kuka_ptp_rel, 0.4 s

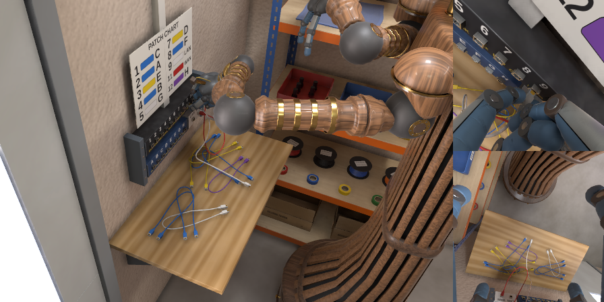R joints -73 103 58 137 -131 -113 -138, 355 -165 592, -19 15 -97, 43 90 5, 195, tips 0 -110 179, 109 0 179, 0 109 179, -109 0 179. L joints 27 91 -104 109 -136 73 90, 782 11 323, 65 -4 -76, 76 -4 65, 0, tips 0 -21 148, 13 -6 181, 0 24 104, -15 -5 182. Torso joints 485. Base. Camera 266 1226 1254, 22 -72 -66, -94 -34 5

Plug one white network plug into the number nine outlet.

R: PTP_REL {A1 -0.11, A2 0.05, A3 -0.19, A4 0.19, A5 -0.17, A6 0.06, A7 -0.11}
L: PTP_REL {A1 -0.64, A2 -0.23, A3 0.29, A4 0.79, A5 -0.05, A6 2.70, A7 2.46}
